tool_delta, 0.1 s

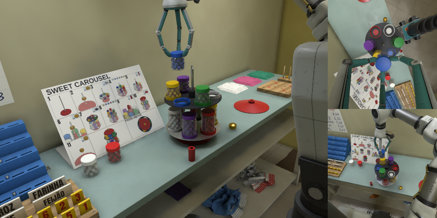R 36 178 877, 1 100 0, -22 1 -98, 43, tips 0 -25 199, 25 15 199, -25 15 199. Base. Camera 527, -3 41 91, 100 6 0

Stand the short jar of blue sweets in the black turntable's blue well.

R514542533500500498485t500515495i479486493m521488494 B500500500
